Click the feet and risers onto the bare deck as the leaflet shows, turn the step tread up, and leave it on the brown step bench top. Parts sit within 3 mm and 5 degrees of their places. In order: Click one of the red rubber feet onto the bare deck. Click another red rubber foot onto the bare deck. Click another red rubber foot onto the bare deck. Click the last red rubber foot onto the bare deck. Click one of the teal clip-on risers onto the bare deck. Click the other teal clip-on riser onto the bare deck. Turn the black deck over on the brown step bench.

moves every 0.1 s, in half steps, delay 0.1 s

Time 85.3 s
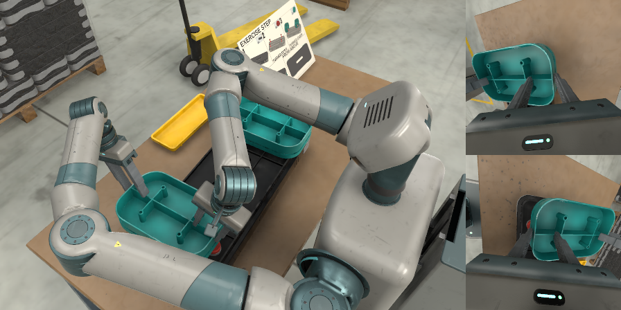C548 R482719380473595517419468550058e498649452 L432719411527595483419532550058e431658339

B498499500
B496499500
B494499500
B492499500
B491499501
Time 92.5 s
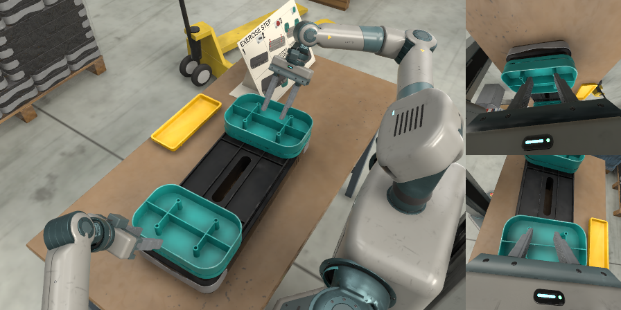C548 R533715489464582456416492554056e641670507 L447714371535582545416506554056e445672259

R554494622480498503500 L508494462518498497500
R554496620482496503500 L508494462518498497500
R551494616482496503500e480502509 L508494464518498497500
R549496608484496501500e471500511 L506494466516498497500
R540496588488498501500 L507496472514498497500
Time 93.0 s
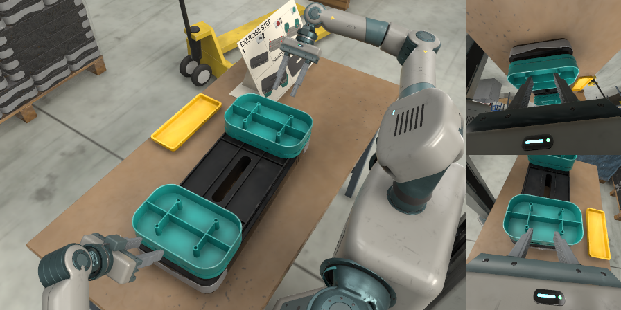C548 R543714512463575445415497553056e642670506 L448713364536576554415502553056e451674248

R529496565492498500500 L503496478510498498500
R516498535 L503498486
L502498494504500500500
R502498502
hold
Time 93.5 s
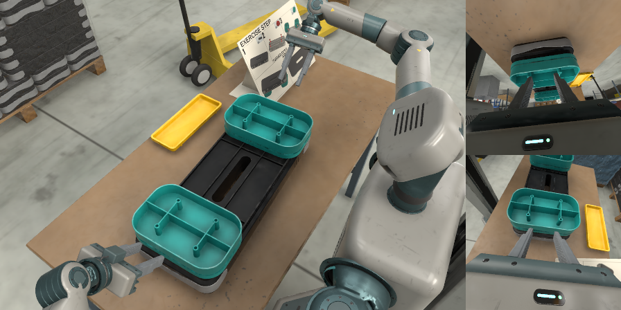C548 R548713523463571441415499552056e638670508 L448713361536572559415500552056e455675242

R502498498500500500500 L502498496
R502498498
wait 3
R500498496 L500500498
hold
hold
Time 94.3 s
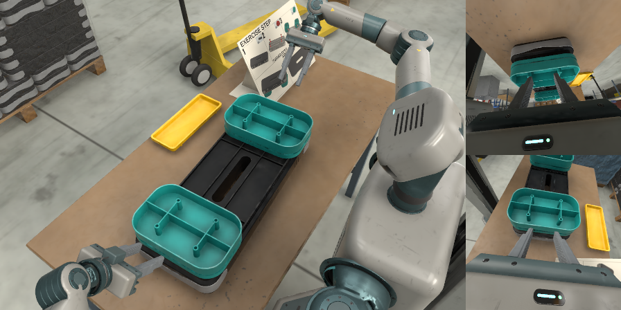C548 R548713523463571441415500552056e638670508 L448713360536572559415499552056e455675242

hold
R500514496494500504540 L502516498506500496540
R498532494486500509540 L502536500512500491540
R496558492477500513540 L504562502521500487540
R494574490469500517532 L504576506527500483532
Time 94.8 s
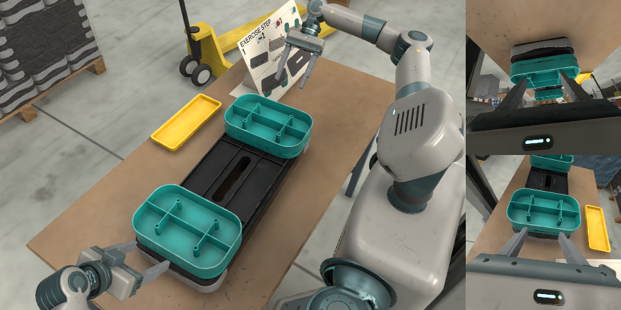C548 R548716523462569438415499552096e637671508 L448715360537570561415500552096e456676241

R494586490465500520500 L504588506531500481500
R496590490463500522500 L504592506533498480500e516556493
R496592490463500524500 L504596504535498480500e514562499
R495594488463502524500 L504596506533498480500e510566508
R491594484469502519500 L508596510527500485500
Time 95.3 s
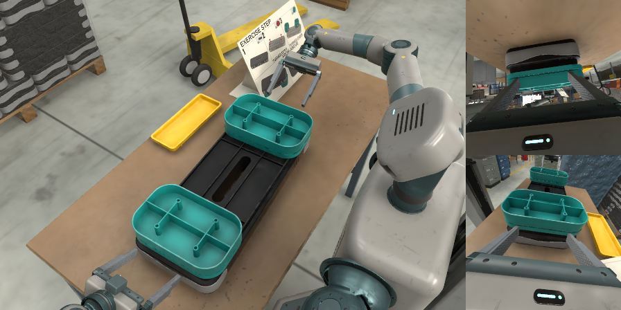C548 R546735521453542422414500552128e628684509 L449735362546547575415500553128e460690239

R489592478475500515500 L511592516520500489500
R487580475482500511500 L515580519
R485564471488500507500 L517566523
R487538471494500504500 L517540523
R487518473 L517522523
